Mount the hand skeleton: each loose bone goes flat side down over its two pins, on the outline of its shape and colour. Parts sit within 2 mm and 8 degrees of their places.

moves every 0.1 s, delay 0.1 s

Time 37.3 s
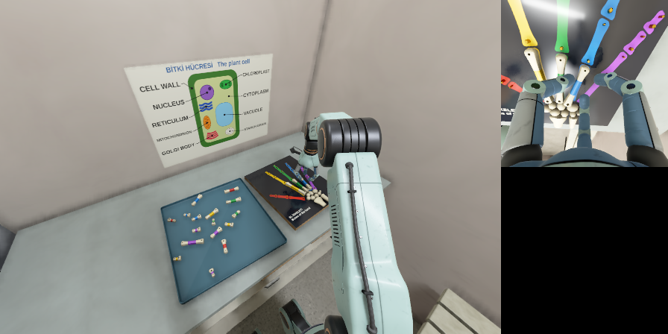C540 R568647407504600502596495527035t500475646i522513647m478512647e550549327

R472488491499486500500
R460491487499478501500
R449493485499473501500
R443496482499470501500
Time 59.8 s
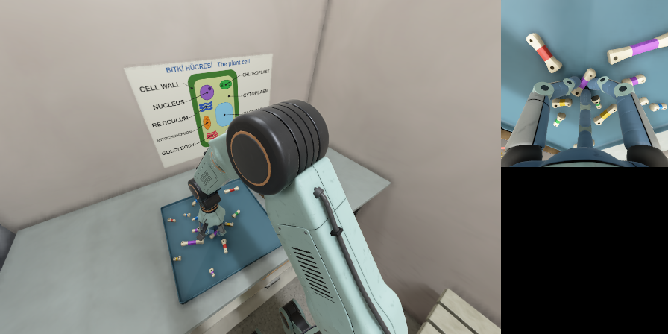C540 R468658341500600500424500565013t500484647i511508645m489508645e509532297

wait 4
R500500500
R500497500
R500494500
R500490500
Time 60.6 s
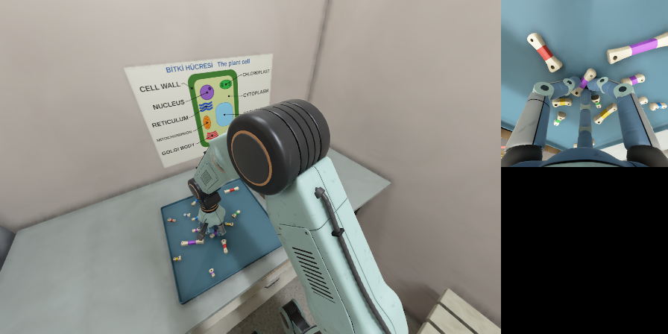C540 R468657341500600500424500565011t500484647i510508644m490508645e509532297

R500488500
R500492500
hold
hold
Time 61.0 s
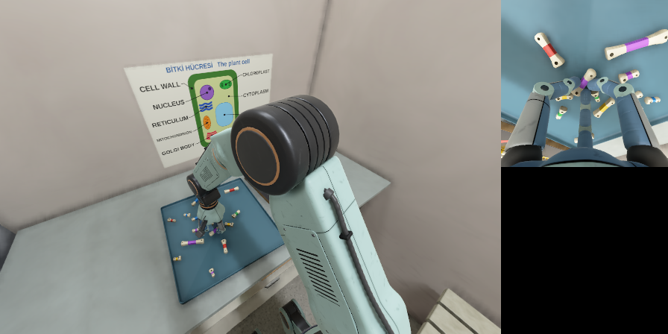C540 R468653341500600500424500565011t500484647i510508644m491508645e511530296

R505487504500503500500
R512476509500507500500
R524475517500514500500
R534482526500519500500
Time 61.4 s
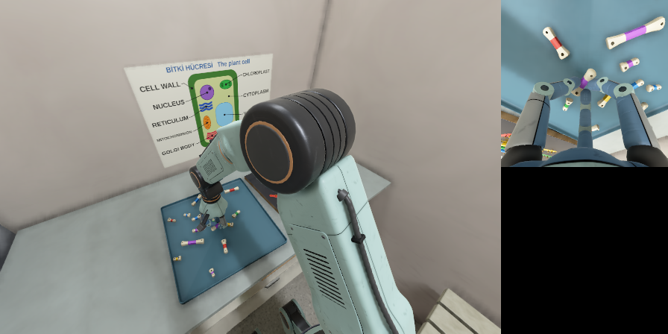C540 R471647344500600500430500571011t500484647i510508644m491508645e514528294

R543488532500524500500
R549493536500528500500
R550496537500529500500
R550499537500528499500
